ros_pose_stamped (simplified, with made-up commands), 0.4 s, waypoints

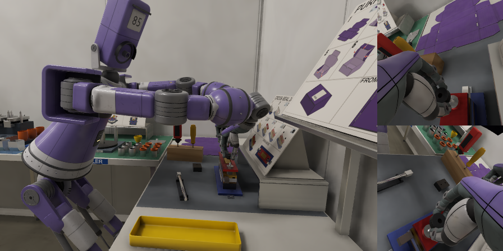R 573 -56 140, 0 0 -100, -55 83 0, 21, tips 16 28 124, 24 64 126, 6 64 125, -10 43 56. L 575 140 139, 0 1 -100, 48 -88 0, 21, tips 16 -28 124, 24 -64 125, 6 -63 125, -10 -43 55. Base. Camera 469 -887 382, -6 99 -16, 100 7 2
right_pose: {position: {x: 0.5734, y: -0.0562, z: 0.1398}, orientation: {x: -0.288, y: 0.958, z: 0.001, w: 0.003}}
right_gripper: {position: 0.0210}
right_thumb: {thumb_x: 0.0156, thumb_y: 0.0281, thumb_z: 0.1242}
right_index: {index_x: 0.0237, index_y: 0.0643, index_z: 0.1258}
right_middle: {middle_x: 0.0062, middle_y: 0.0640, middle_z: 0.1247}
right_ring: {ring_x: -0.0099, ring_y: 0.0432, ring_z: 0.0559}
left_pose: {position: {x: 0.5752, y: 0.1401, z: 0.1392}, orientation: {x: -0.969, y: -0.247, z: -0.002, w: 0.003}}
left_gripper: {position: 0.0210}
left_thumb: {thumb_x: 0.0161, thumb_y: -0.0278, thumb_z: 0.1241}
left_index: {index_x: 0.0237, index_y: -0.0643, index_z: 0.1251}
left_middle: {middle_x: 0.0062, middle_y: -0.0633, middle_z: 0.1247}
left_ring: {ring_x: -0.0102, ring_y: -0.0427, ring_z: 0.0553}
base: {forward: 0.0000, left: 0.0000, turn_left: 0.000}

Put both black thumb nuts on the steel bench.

right_pose: {position: {x: 0.5239, y: -0.0751, z: 0.1354}, orientation: {x: -0.161, y: 0.987, z: 0.000, w: 0.001}}
right_gripper: {position: 0.0060}
right_thumb: {thumb_x: 0.0176, thumb_y: 0.0452, thumb_z: 0.1187}
right_index: {index_x: 0.0223, index_y: 0.0538, index_z: 0.1223}
right_middle: {middle_x: 0.0062, middle_y: 0.0585, middle_z: 0.1222}
right_ring: {ring_x: -0.0099, ring_y: 0.0429, ring_z: 0.0560}
left_pose: {position: {x: 0.5359, y: 0.0964, z: 0.1467}, orientation: {x: -0.992, y: -0.128, z: -0.001, w: 0.003}}
left_gripper: {position: 0.0055}
left_thumb: {thumb_x: 0.0171, thumb_y: -0.0438, thumb_z: 0.1196}
left_index: {index_x: 0.0225, index_y: -0.0566, index_z: 0.1227}
left_middle: {middle_x: 0.0062, middle_y: -0.0573, middle_z: 0.1227}
left_ring: {ring_x: -0.0102, ring_y: -0.0424, ring_z: 0.0555}
base: {forward: 0.0000, left: 0.0001, turn_left: 0.000}
